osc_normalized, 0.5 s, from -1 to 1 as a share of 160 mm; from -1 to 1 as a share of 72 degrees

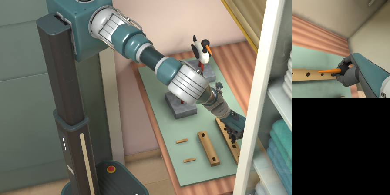R 343 -507 903, 0 1 -100, 61 -79 -1, 11, tips 15 32 124, 25 58 126, 6 58 125, -10 43 56, -22 41 51. Base. Camera -656 -1237 2290, 44 56 -70, 77 -64 -3

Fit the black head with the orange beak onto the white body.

[-0.027, 0.321, 0.215, -0.008, -0.004, 0.420, 1.00, 0.000, 0.000, 0.000, 0.000, 0.000, 0.000, 0.000, 0.000, 0.000, 0.000, 0.000, 0.000, 0.000, 0.000, 0.000, 0.000, 0.000, 0.000]
